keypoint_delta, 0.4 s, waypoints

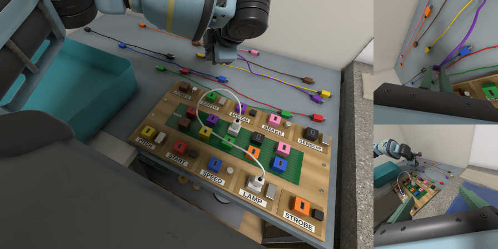R 445 152 12, -34 40 85, 93 -1 38, 110. L 68 300 468, -21 78 60, 7 62 -78, 17. Base. Head 28 55. Camera 1253, 0 82 57, 100 0 0

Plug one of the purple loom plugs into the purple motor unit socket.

R500500500 L510483439564498510547525480 B500500500
